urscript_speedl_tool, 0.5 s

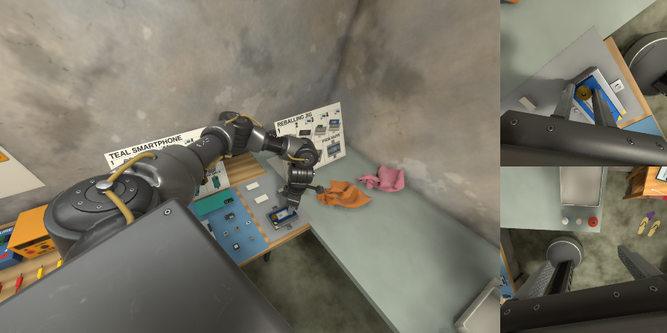R 563 271 -75, 0 100 0, 70 0 -72, 110. L 171 673 449, 0 100 0, -35 0 -94, 30. Base. Head 46 44. Camera 718, 0 70 72, 100 0 0

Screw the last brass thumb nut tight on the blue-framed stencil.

speedl(in_tool([0.000, 0.000, 0.000, 0.00, 0.00, 0.00]), a=5) # right
rq_move(0) # right
speedl(in_tool([0.001, -0.001, 0.001, -0.01, 0.00, -2.19]), a=5) # left
rq_move(185) # left
set_base([0.000, 0.000, 0.000])
set_head([0.00, 0.00])
